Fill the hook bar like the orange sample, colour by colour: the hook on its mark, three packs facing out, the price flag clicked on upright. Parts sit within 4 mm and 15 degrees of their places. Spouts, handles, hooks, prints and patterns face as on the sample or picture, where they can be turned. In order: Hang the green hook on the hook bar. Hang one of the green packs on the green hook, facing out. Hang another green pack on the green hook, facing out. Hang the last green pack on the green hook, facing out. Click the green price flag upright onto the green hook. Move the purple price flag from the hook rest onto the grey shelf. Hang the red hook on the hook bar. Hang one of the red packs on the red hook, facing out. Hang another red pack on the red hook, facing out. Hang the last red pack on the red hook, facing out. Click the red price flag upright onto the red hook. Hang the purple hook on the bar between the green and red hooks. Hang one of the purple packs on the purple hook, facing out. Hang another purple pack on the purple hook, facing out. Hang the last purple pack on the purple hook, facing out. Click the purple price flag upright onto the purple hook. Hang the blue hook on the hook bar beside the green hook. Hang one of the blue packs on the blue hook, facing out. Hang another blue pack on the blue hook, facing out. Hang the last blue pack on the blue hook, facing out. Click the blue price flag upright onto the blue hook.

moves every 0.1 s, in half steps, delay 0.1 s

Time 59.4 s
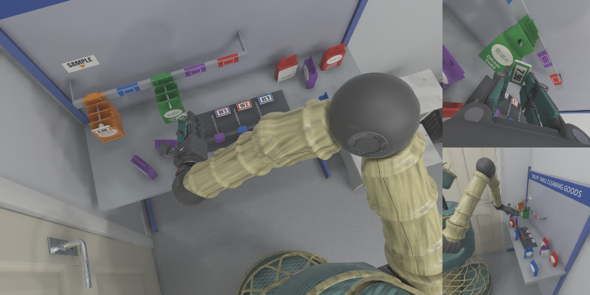C570 R466732350492537592566432533027e548615302

R474482496534490418500e451550533
R478484497532496422500e448542510
R484488500526498437500e457534506
R488492498517500454500e471526504
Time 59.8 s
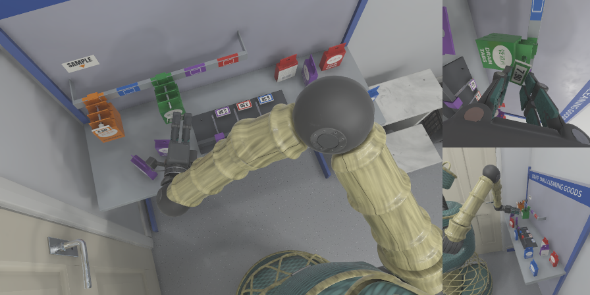C570 R461728349500516599513402516027e537624306

R496496501508502475500e484514500
hold
R498500500500500498500
R500500500500500498500
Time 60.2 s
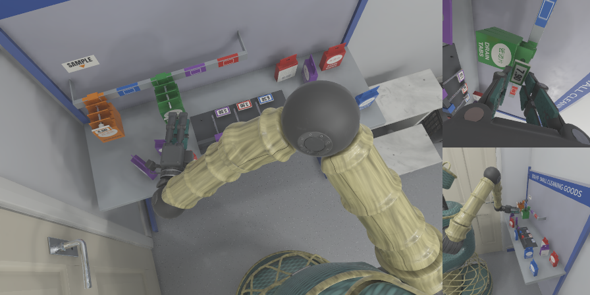C570 R460727349503510599497401510027e533628307

hold
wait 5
R500500500
R499500504
R499498508
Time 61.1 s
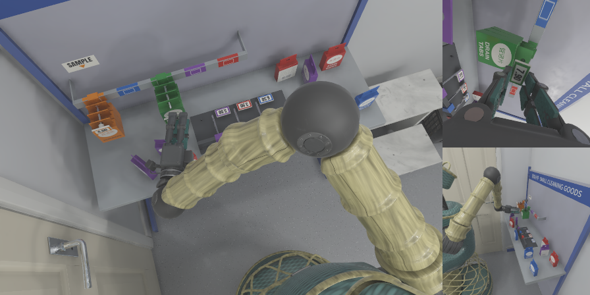C570 R460727350503510599497401510027e533628306

R497496510500502500500
R497496510
R499498510
R498498512
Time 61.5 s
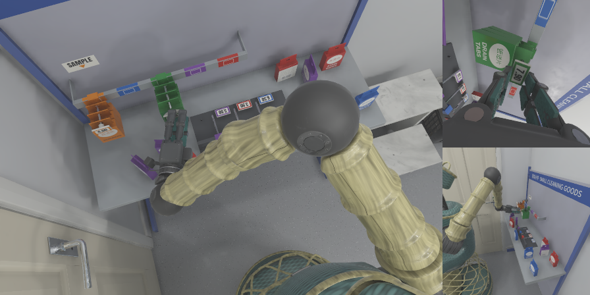C570 R459727352504510599497401510027e533628307

R496498512
R495498509
R495500509
R497500510
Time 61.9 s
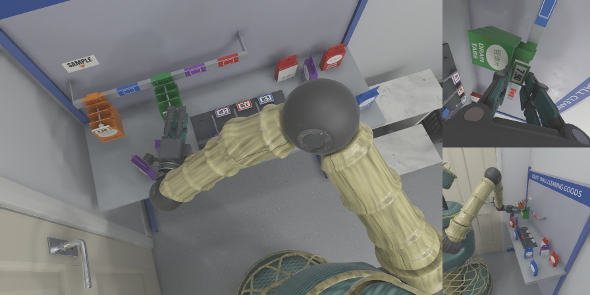C570 R458726354504510599497401510027e533628308

R499500510
R499500508
R499500504
R500498502
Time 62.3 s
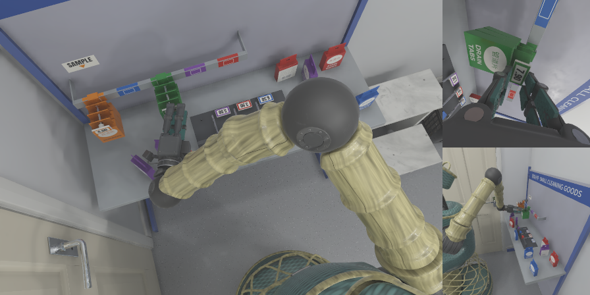C570 R458727356504510599497401510027e534629309

hold
hold
R498498500
R496496497
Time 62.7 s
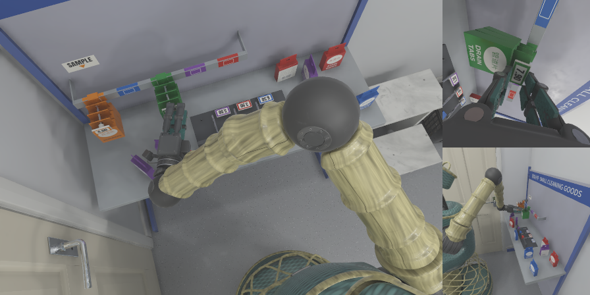C570 R458726356504510599497401511027e534629309

R499496496
R501498496
hold
hold
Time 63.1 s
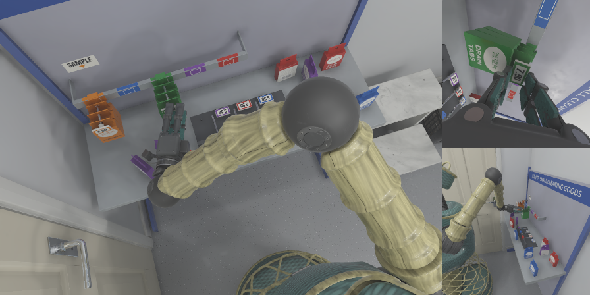C570 R457726356504510599497401511027e534629309

R500500498500500500512
R500502498
hold
hold
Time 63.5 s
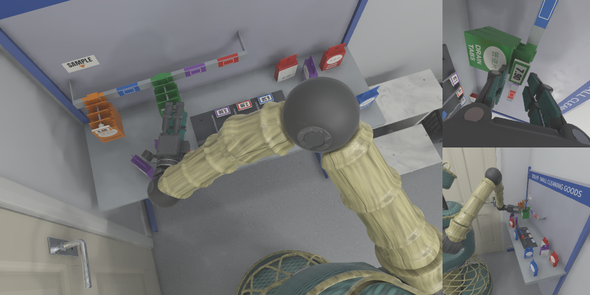C570 R458726356504511599496401511039e534629309

hold
R500500500
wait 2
R499498480
R500496462
R503500456497498495500
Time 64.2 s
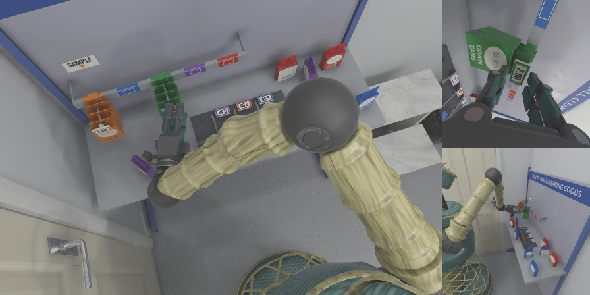C570 R457726354504511599497401511039e533629308

R508508461492498489500
R523522469478494474500
R536538475464486458523
R545544495457478447500
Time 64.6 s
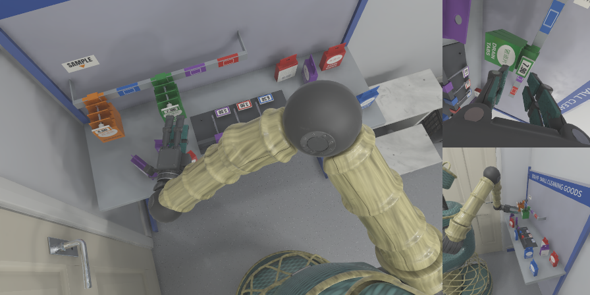C570 R460729346503519598486403519039e535627307

R548548515454472441500
R544548533454468441500
R542546545456462443500
R538544554460456445500
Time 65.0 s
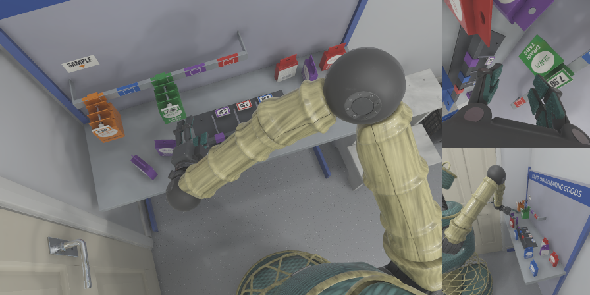C570 R469739348499549587443428540062e552625320

R534544560461452450500
R529544563462452456500
R527544565465452460500
R525544564469450467500
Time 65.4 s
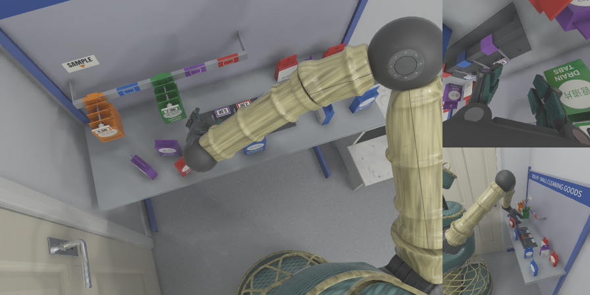C570 R477749360495574567410468529062e572630337

R523542562470448471500
R523544564470448473500
R523544564469448477500
R520540558472454484500
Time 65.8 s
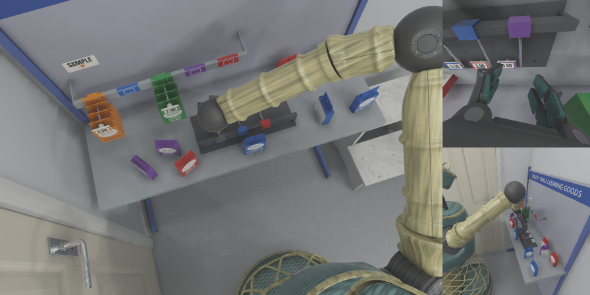C570 R482758374493589545400494496062e588641352

R516528545479464491500
R508516527487478494500
R502506510494490497500
hold
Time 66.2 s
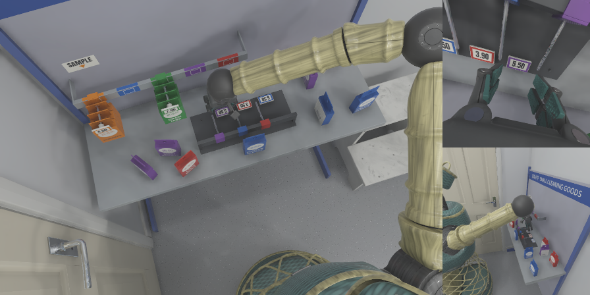C570 R486765384492596526405500470062e597654361

hold
hold
hold
R499516504502500500497
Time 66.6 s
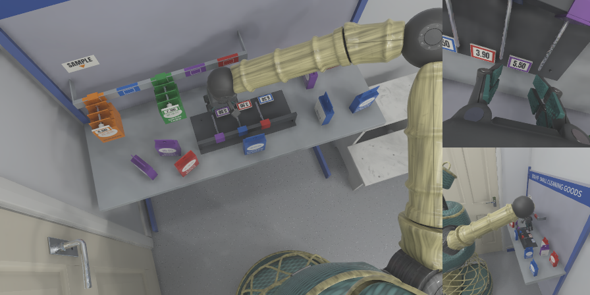C570 R486765385491596526405500469062e598654362

R501532508
R498542512500498500500
R496538512
R497524506
